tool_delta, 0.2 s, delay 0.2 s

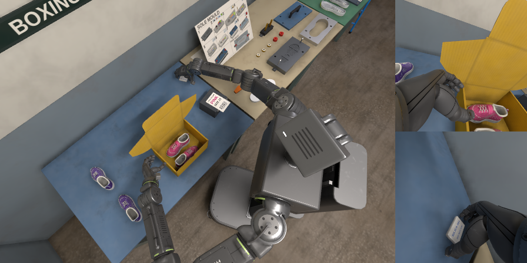R -80 1069 815, 7 97 23, -96 0 29, 68, tips 13 -1 104, 18 79 105, 3 80 105, -10 80 102, -24 81 89. L -170 921 251, 47 57 68, 86 -13 -49, 49, tips 12 -8 105, 18 -70 106, 3 -70 106, -10 -71 103, -23 -72 92. Base. Camera 1084, 1 92 39, 100 -1 0

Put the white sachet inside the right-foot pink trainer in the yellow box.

R500500502500500500491t500506500i500495500m500495500r500495500l500497501 L500500500500500500501t501500500i500499500m500500500r500500500l501500500
